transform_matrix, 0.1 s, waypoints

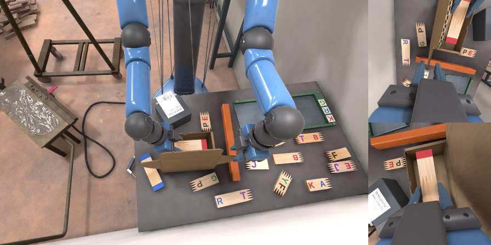R 624 -23 970, -5 50 -87, 99 11 0, 41. L 674 161 1067, 2 -19 -98, -99 -12 0, 26. Base. Camera 855 -21 1662, -43 2 -90, -3 100 3
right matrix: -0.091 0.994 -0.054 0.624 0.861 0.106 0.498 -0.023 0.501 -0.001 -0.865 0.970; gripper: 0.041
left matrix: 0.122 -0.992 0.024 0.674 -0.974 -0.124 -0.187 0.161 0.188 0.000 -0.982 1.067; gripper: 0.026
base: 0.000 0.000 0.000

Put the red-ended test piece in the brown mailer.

right matrix: -0.091 0.994 -0.054 0.624 0.861 0.105 0.498 -0.023 0.501 -0.001 -0.865 0.912; gripper: 0.031
base: 0.000 0.000 -0.001
